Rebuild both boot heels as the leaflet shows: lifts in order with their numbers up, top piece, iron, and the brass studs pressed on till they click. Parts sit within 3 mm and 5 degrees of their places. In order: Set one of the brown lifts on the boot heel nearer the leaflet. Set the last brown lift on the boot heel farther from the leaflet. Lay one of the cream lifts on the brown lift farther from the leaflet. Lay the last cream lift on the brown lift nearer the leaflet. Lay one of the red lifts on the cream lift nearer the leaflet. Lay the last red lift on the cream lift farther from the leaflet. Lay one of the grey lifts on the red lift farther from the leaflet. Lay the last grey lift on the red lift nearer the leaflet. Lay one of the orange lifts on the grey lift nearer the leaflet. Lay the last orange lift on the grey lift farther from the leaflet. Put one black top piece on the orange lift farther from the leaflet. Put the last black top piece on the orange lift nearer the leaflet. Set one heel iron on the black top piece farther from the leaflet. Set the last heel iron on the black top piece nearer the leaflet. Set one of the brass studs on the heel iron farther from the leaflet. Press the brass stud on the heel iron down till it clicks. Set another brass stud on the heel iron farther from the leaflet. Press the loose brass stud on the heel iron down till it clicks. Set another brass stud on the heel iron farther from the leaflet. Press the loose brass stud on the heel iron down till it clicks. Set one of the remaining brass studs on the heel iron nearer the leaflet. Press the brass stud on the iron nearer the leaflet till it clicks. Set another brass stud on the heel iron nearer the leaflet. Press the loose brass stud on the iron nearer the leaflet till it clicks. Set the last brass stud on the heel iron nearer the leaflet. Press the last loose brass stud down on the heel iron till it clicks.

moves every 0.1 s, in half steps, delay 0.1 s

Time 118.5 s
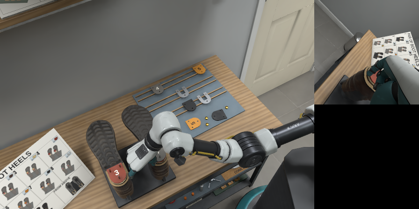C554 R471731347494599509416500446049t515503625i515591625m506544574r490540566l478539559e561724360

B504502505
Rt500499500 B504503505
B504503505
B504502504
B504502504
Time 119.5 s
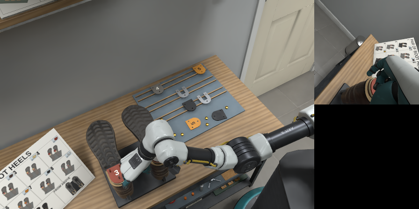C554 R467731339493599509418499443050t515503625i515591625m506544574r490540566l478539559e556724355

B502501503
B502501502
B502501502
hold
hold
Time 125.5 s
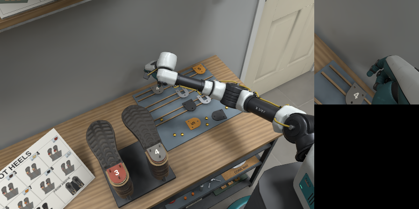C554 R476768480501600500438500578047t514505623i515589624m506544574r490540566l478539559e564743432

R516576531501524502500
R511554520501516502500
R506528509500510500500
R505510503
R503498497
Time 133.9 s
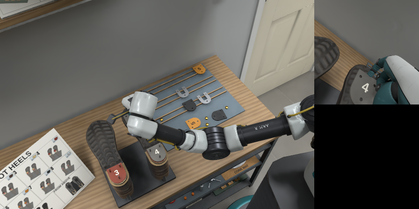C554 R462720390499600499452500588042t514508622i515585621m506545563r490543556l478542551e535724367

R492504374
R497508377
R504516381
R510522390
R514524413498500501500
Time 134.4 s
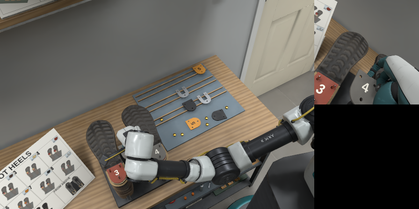C554 R461723359499600499452501588042t514508622i515585621m506545563r490543556l478542551e537721344

R515520440
R511512470
R507504486
hold
hold
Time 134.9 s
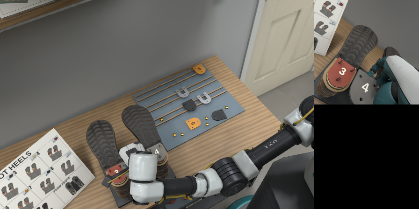C554 R463727348499600498452501588042t514508622i515585621m506545563r490543556l478542551e542722336

hold
R481498497
R458502497
R446502500
R447504502498500501500
R459508501
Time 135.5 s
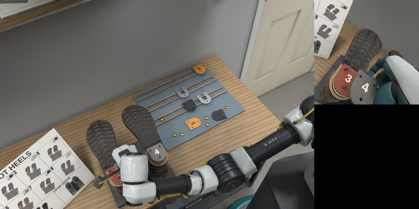C554 R456728347500600498452502588042t514508622i515585621m506545563r490543556l478542551e538716338

R475512498
R489512499
R499512498
R501514498
R501516498
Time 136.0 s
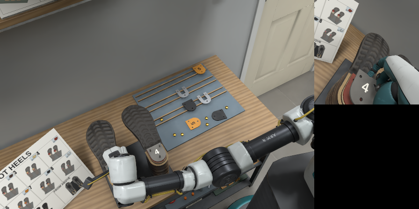C554 R449732348500600497452502588042t514508622i515585621m506545563r490543556l478542551e536711339

R504520499
R504524499
R504516499
hold
Rt500511498
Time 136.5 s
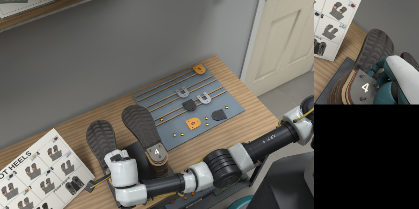C554 R449738348499600497452502588042t514508622i515585621m506545563r490543556l478542551e537714340

hold
hold
hold
hold
R502498499
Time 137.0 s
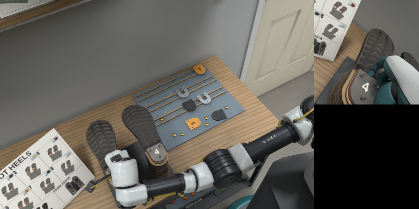C554 R449738348499600497452502588041t514509621i515586621m506545563r490543556l478542551e537714340

R502498499500502500500
hold
hold
R502496499t498507499i501491499
R502494499t500502500i500497500
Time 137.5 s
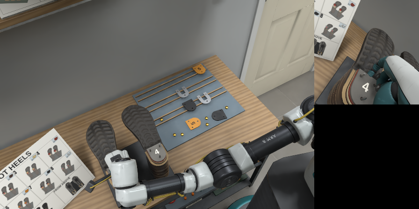C554 R449738348499600497453502588041t514510621i515586621m506545563r490543556l478542551e537714340

R502492499t501499501i500501502
R502488499t500498502i500503505
R504480499t497500501i500502504
R503474497t500500501
R503468497t499501500
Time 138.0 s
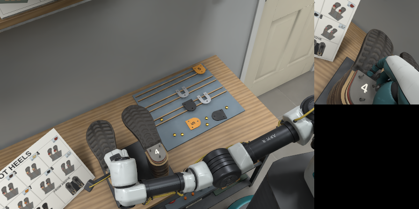C554 R449736348499600497453502588046t513506623i515589625m506545563r490543556l478542551e536713340

R503466497t503500500i500501500m500500501
R504474499t502498501m500499505r500499502l500499501
R501482498t502497501m500500506r500498506l501498505
Rt500497501i500501500m500500506r500499505l500499504
Rm500500506r500498504l501498504
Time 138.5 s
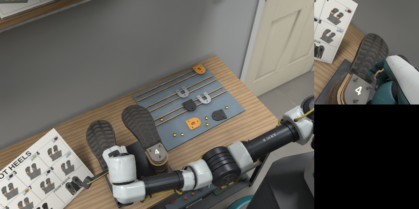C554 R449730348499600497453502588047t515505624i515590625m506544567r490542558l478540553e535710339

R504498499t500499500m500499505r500498504l501498503
Rl501499503
R504496499r500500502
R501480504500492500500t500503496i500495492r500501502l500501502
R497452513500478500500t500505493i500495493
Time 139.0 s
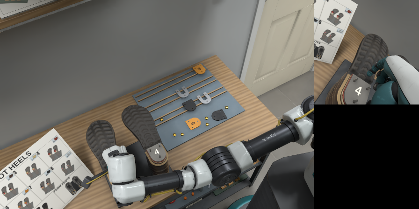C554 R448730348499600497453502588049t515503624i515590625m506543574r490539564l479538558e535709339

R495428528500462500500t500504493i500496492
R497412542500448500500t500505492i500496493
R502414555500440500500t500504496i500499500
R509420564501436502500t500502498i500499500m500500499r500500499l500500499
R516440570502434501500t500501498i500499499m500501500r500500501l501500500
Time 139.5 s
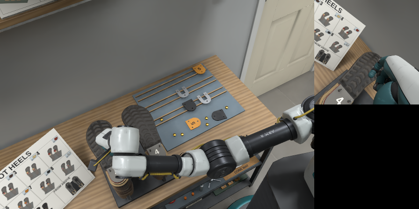C554 R447713356501600497425503566037t515511614i515582615m506543574r490540566l478539560e532708346

R524456574502434499500t500500499m500500499r500500499l501500500
R531472579502434499500l500500499
R539484585500432500500l500500499
R543496584500434500500m500500501r500500501l500500501
R547506583500436500500m500500501r500500501l501500500
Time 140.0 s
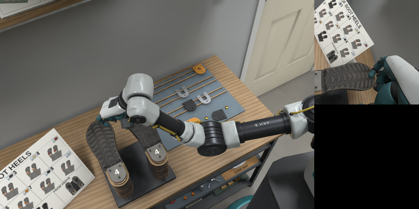C554 R453704377502600499401502512036t515512613i515581614m506543573r490540565l479539558e530712367

R547516577500440500500m500500499r500500499
R548524572498444501500m500500499r500500499l500500499
R550532572498446501500r500500499
R555540575498444501500
R559548575498442501500
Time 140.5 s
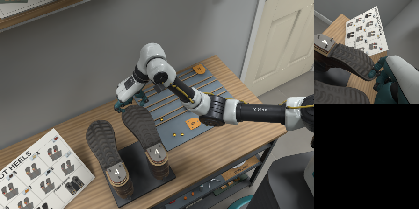C554 R465709398501600500409501459036t515512613i515581614m506543573r490540565l479539558e538718399

R564558578498440499500
R568566579498440499500
R569574575498440499500
R570580570498442501500
R571584564498442501500
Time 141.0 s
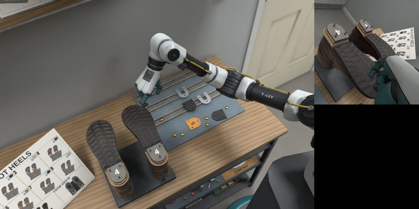C554 R481725418501600501443502418036t515512613i515581614m506543573r490540564l479539558e559717428

R573588557500444500500
R573592551500444500500
R573594543498446501500
R573598533498448501500
R572602522500450500500
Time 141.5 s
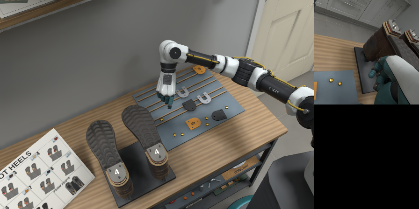C554 R499750433500600500490501401036t515512613i515581614m506543573r490540564l478539558e574716439

R570604513500452500500
R568606501500454500500
R565604489500458500500
R553586480500466500500
R538562480500476500500
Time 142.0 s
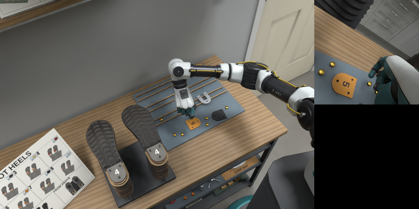C554 R517778436500600500532500405036t515512613i515581614m506543573r490540564l478539558e582723440

R524538481502484499500
R512518489
R505504495500498500500
hold
hold
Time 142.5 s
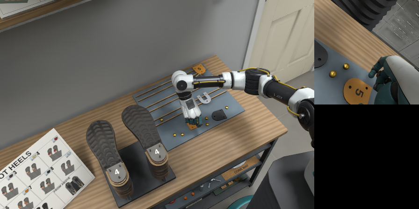C554 R522788433500600500544500410036t515512613i515581614m506543573r490540564l478539558e585728438

R502514499
R502528499
R503532497
R501524498
R501518498
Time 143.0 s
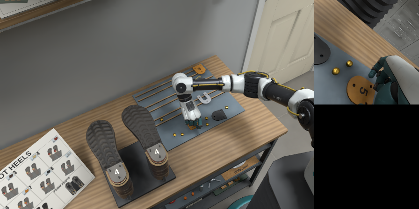C554 R523793433500600500544500410036t515512613i515581614m506543573r490540564l478539558e584731435

R501512498
hold
Rt500501500
R502506499500500500500
Ri500499500
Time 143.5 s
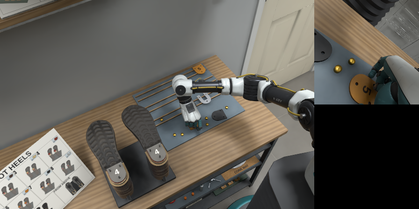C554 R522795433500600500544500410036t515512612i515581613m506543573r490540564l478539558e583733434

hold
Rt500504500i501496500m500500499
Rt500507499i501493499m500500497r500501498l500501498
Rt501510498i502490498m500500497r500500497l501501497
Rt501506499i501495499m500500497r500500497
R503502497t500503500i500498500m500500497r500500497l500501498
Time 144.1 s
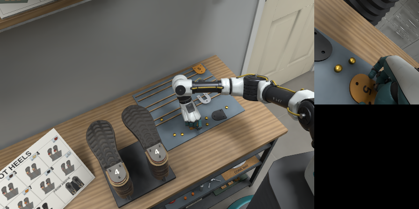C554 R522796433500600500544500410032t515515611i515579612m506543570r490541563l479540556e583733434

R503498497r500501498
R503492497l500500499
R501486498
R501480498t501503499i500497499m500500501
R501472498t501503499
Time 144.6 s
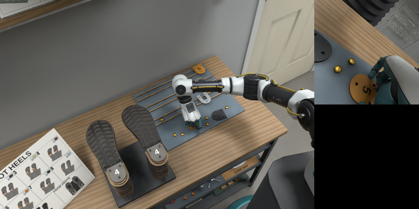C554 R522795433500600500544500410031t515515611i515578612m506543567r490541560l478541554e584733435

R503470497t501504499i501496499m500501500
R503472497i501495499m500501498r500501499
R501480498t500505499l500500499
Rt500506499i501494498m500500498r500501498l500501498
Rt500507499i501493498m500500498
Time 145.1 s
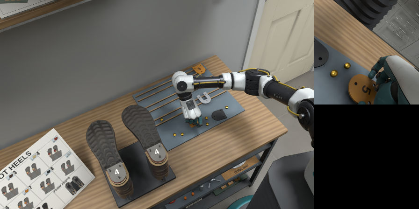C554 R523789433500600500544500410031t516515611i516578612m506544566r490542559l478540554e585728437

Rm500500498r499501498l500501498
Rm500501498
R500494500500502500500r500500498
R482480509500510500500r500500499
R459462517500518500500
R439438518500528500500
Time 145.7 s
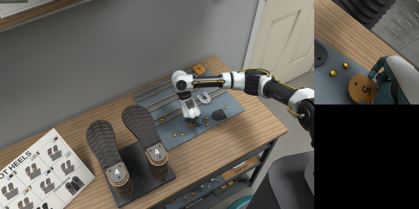C554 R521788434500600500541500409032t515515611i516578611m506545563r490543556l478542551e584728437

R431418514501538498500
R435402505501542498500
R442392492501542498500
R449388480502542499500
R455386470500540500500
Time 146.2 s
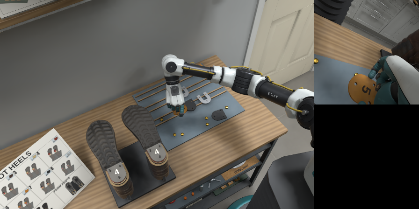C554 R504767436502600500510500400032t515515611i516578611m506545563r490543556l478542551e572723435

R459386461500540500500
R459390455499540498500
R461394446499542498500
R461398438498542499500
R461404430498540499500
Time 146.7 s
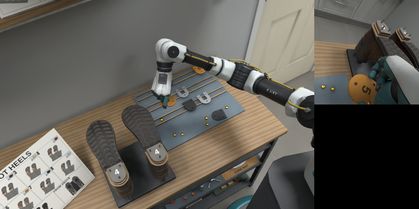C554 R493739427503600500474500404032t515515611i516578611m506545563r490543556l478542551e567716435

R459410422499540498500
R453422415499540498500
R449432408500540500500
R445448401498538501500
R442464397498538499500
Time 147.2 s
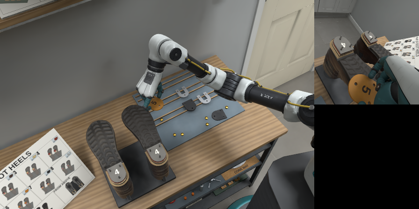C554 R480718406504600497441500419032t515515611i516578611m506545563r490543556l478542551e553718422

R436484397499536498500
R434502397500532500500
R433520402500528500500
R432534408500524500500
R433544416501522502500
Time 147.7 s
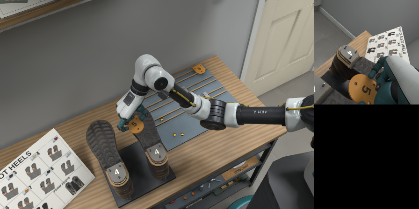C554 R463715380504600494420500441032t515515611i516578611m506545563r490543556l478542551e537721391

R439550427502518501500
R452544444502512501500
R468532463501508502500
R483520482
R494508493
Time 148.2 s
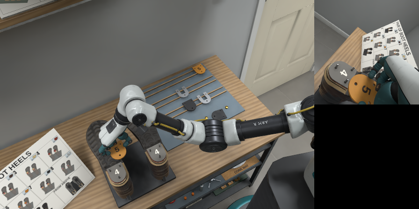C554 R449726363503600494412500453032t515515611i516578611m506545563r490543556l478542551e533721372

hold
hold
hold
R502502477
R503504456
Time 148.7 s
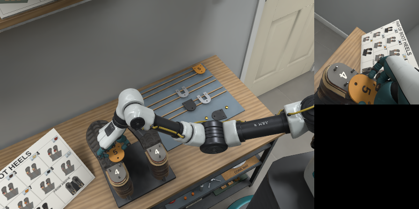C554 R448727362503600494412499453032t515515611i516578611m506545563r490543556l478542551e533721371

R504506443501500498500
R504504445
R503508456
R504512470
R504514482
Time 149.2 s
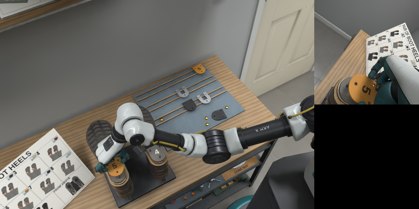C554 R448730349504600494412501453032t515515611i516578611m506545563r490543556l478542551e534722362

R502512493
R501512498
R503512497
R504516499
R504520499
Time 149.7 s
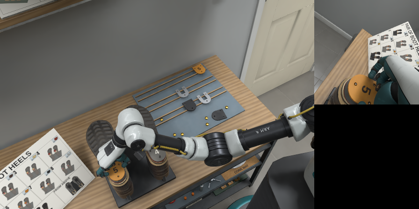C554 R448735348504600494412501453032t515515611i516578611m506545563r490543556l478542551e535724361

R502514499
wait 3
R503496497t500504499i500496499
R503494497t500500501i500499500
R503490497t500499503i500502504
R502486499t500496506i500504507
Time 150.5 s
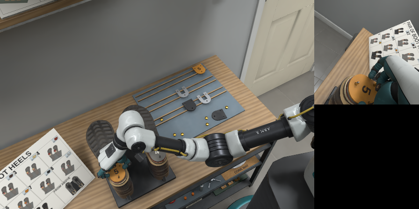C554 R448737348504600494412501453032t515515611i516578611m506545563r490543556l478542551e536726361

R502480499t500493510i500509512m500499503r500499502l500499501
R502476499t500492510i500509510m500498506r500498504l500500503
R503470497t501494507i500506506m500498507r500499503l500499503
R503468497m500500506r500499506l501498506
R503474497t501497501i499501500m500500505
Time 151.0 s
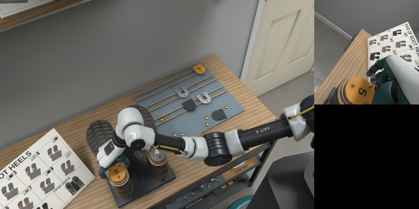C554 R448733348504600494412501453046t516505624i515590625m506543569r490541559l478541554e535724361

R502482499i500501500r500499505
R504490499t499498500r500500502l500500502
Rr500500502
Rr500500501
hold
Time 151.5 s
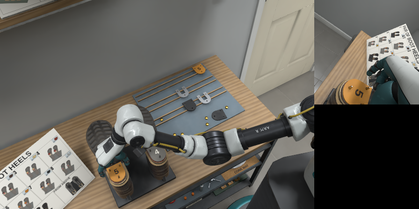C554 R448729348504600494412501453050t515503625i515591626m506543574r490540566l478539559e534722361

Rl501500500
B497499500
B487496500
B474491500
B461487500
R512490505 B452484500
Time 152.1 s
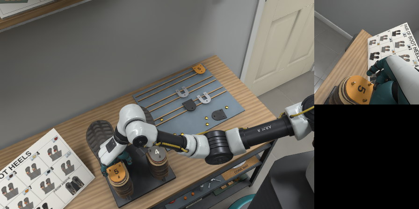C554 R452730350504600495412501453050t515503625i515591626m506543574r490540566l479539559e539722364

B448483499
B448483499
B453485500
B462488500
B474491500
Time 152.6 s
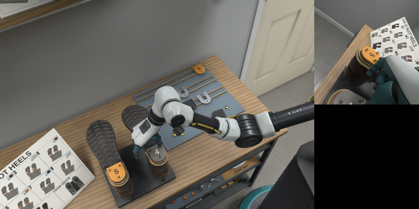C554 R478729365504600494412500453050t515503625i515591626m506543574r490540566l479539559e564722377

B487495500
hold
hold
hold
hold
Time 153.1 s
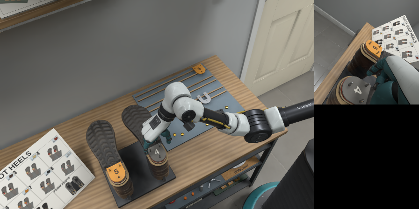C554 R484730368504600494412501453050t515503625i515591626m506543574r490540566l479539559e570721381

hold
hold
hold
hold
hold
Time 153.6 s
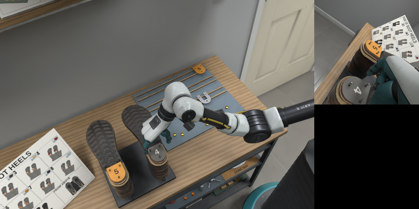C554 R484729369504600494412501453050t515503625i515591626m506543574r490540566l479539559e571722381

hold
R516484523500510500500t500501499i500497497
R530474552501520502500t500502497
R540474582502530501500t500502499i500499501
R547482601502534499500i500499500m500500499r500500499
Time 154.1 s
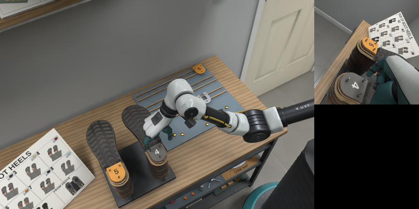C554 R487727373503600494409500459047t515504624i515588623m506543574r490540566l479539559e571724384

R546498614502536499500t503500499i500499498m500500501r500499500
R545512616502536499500t500500498i499502498m500500501r500500501
R543526617502534499500t501500499i500501499r500500501
R538532614502530499500t499500500
R536540613502530499500
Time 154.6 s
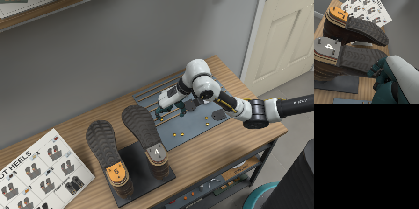C554 R498729402501600495401500490046t516505622i515589623m506543575r490540567l479539559e579734404

R536544613502530499500r500500499
R535548611502528499500
R535550609501526502500t499500499
R533554609501526502500t498500499
R532554607502528499500
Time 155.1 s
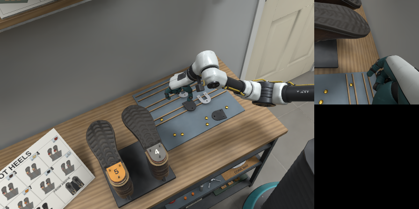C554 R506741432500600496401500516046t516505622i515588623m506543575r490540566l479539559e596739432

R532556605502528499500t499500500
R532558605502528499500
R532560607502526499500
R534558605502528499500
R534558605502528501500
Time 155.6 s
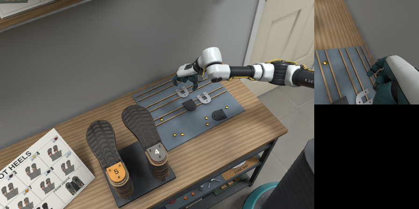C554 R514757461499600497408501539046t514505622i515588623m506543575r490540566l479539559e615732453

R534558605502528501500
R536558606502530499500
R539556608502532499500
R542552605502534499500
R544548606502536499500
